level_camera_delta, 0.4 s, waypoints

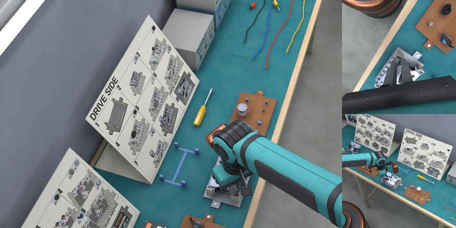R 53 1168 640, 0 100 0, -89 0 -45, 12. Camera 2014, -8 79 61, 99 10 0

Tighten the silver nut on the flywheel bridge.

R501499501500475500494
